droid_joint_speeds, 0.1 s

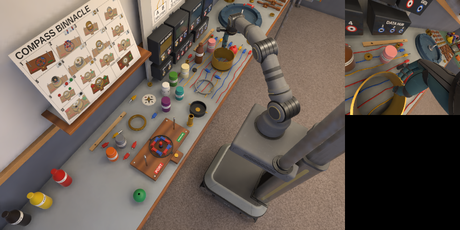R joints 28 48 -19 63 6 51 25, 497 -365 124, -9 25 -96, 39 -88 -27, 24, tips 12 21 105, 20 58 105, 6 58 105. Torso joints 528. Base. Camera 165 735 1069, 28 -45 -85, -83 -55 1

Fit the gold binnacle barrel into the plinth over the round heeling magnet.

[0.05, 0.13, -0.01, -0.15, 0.01, 0.01, 0.03, 0.70, 0.000, 0.000, 0.000, 0.000, 0.000, 0.000, 0.000, 0.000, 0.000, 0.000, 0.000, 0.000, 0.00]
